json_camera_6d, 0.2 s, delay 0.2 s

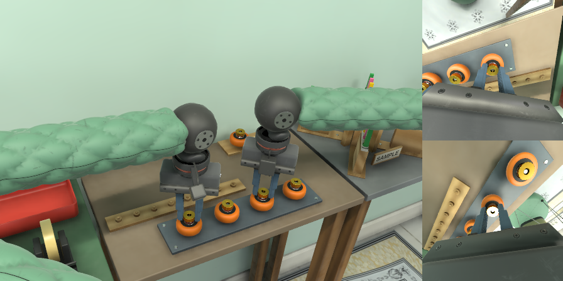R 116 110 921, -5 82 57, 97 18 -16, 24. L -45 149 849, -5 82 57, -100 -7 1, 24. Camera 667, 6 -82 -57
{"right": {"position": [0.116, 0.110, 0.921], "rotation": [0.234, -0.547, 0.804, 0.971, 0.178, -0.162], "gripper": 0.024}, "left": {"position": [-0.045, 0.149, 0.849], "rotation": [-0.053, 0.568, -0.822, -0.997, -0.075, 0.012], "gripper": 0.024}}

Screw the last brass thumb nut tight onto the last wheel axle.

{"right": {"position": [0.116, 0.110, 0.922], "rotation": [0.758, -0.338, 0.558, 0.650, 0.466, -0.600], "gripper": 0.010}, "left": {"position": [-0.045, 0.149, 0.849], "rotation": [-0.626, 0.415, -0.660, -0.778, -0.394, 0.490], "gripper": 0.010}}
